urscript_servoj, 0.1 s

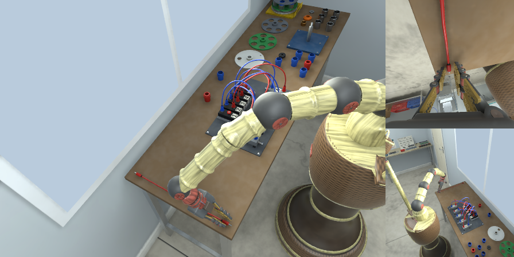R joints -34 66 6 63 16 74 -136, 512 416 880, -53 -4 -85, -25 -95 21, 23. Torso joints 327. Base. Camera 378 822 2012, 27 -57 -78, -95 -30 -11
servoj([-0.5956, 1.1496, 0.0992, 1.0995, 0.2767, 1.2987, -2.3746])
rq_move(210)
set_torso([0.327])
set_base([0.000, 0.000, 0.0000])

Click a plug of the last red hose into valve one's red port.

servoj([-0.5956, 1.1552, 0.1024, 1.0977, 0.2774, 1.2892, -2.3766])
set_base([0.000, 0.000, 0.0002])
